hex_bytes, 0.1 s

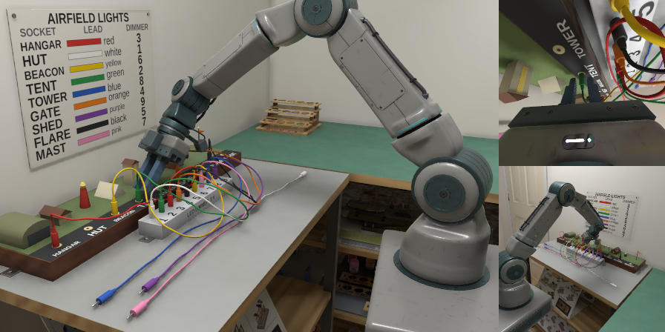R -225 361 953, -44 79 -43, 71 0 -71, 21. Base. Camera 426, 0 31 95, 100 0 0

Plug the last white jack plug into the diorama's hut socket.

7EA8156F87E78977F1D01800800800
